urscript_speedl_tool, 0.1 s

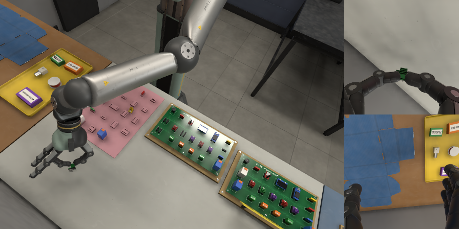R -621 396 743, 0 100 0, 82 0 -57, 126, tips 0 -75 145, 23 74 147, 0 74 147, -23 74 147. L -232 664 208, -8 88 -46, 92 24 31, 6, tips 0 14 129, 23 -99 132, 0 -9 131, -23 -100 132. Base. Camera 728, 11 84 54, 99 -13 0

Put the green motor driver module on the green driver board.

speedl(in_tool([0.000, 0.000, 0.000, 0.00, 0.00, 0.00]), a=5) # right
rq_move(0) # right
set_thumb([0.000, 0.000, 0.000]) # right
set_index([0.000, 0.000, 0.000]) # right
set_middle([0.000, 0.000, 0.000]) # right
set_ring([0.000, 0.000, 0.000]) # right
speedl(in_tool([-0.011, 0.073, -0.074, 0.10, 0.70, -0.41]), a=5) # left
rq_move(255) # left
set_thumb([0.000, 0.000, 0.000]) # left
set_index([0.000, 0.000, 0.000]) # left
set_middle([0.000, 0.000, 0.000]) # left
set_ring([0.000, 0.000, 0.000]) # left
set_base([0.000, 0.000, 0.00])
